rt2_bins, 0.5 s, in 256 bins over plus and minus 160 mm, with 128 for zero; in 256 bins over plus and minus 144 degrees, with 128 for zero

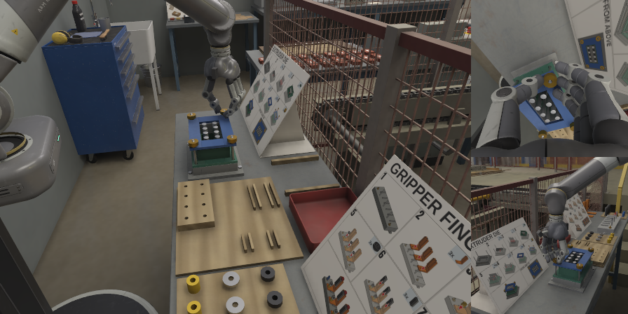R 652 222 997, 0 0 -100, 76 -64 0, 24, tips 0 -23 176, 30 19 177, 0 24 179, -30 18 177. Base. Camera 340 -745 1427, 29 80 -53, 93 -36 -4

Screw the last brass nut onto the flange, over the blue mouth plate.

0 130 128 128 128 128 73 240 128 128 128 128 128 128 128 128 128 128 128 128 128 128 128
